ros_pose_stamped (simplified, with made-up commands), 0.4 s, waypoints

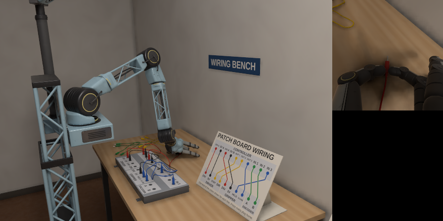R 674 176 9, 56 47 -68, 74 -66 15, 5, tips 0 -17 157, 30 113 167, 0 12 157, -30 119 161. Base. Camera -149 -1488 765, 39 89 -24, 91 -41 -5
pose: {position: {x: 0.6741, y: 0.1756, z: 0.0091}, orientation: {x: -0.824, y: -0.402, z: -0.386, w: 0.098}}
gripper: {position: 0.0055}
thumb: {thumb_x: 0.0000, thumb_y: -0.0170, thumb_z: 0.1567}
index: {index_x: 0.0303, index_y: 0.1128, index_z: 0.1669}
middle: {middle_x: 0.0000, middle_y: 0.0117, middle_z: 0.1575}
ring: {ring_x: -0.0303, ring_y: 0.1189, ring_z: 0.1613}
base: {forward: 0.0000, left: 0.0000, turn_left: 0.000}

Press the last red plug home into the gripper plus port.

pose: {position: {x: 0.6749, y: 0.1760, z: 0.0202}, orientation: {x: -0.824, y: -0.402, z: -0.386, w: 0.100}}
gripper: {position: 0.0000}
thumb: {thumb_x: 0.0000, thumb_y: -0.0050, thumb_z: 0.1508}
index: {index_x: 0.0303, index_y: 0.1077, index_z: 0.1708}
middle: {middle_x: 0.0000, middle_y: -0.0046, middle_z: 0.1487}
ring: {ring_x: -0.0303, ring_y: 0.1091, ring_z: 0.1683}
base: {forward: 0.0001, left: 0.0000, turn_left: 0.000}
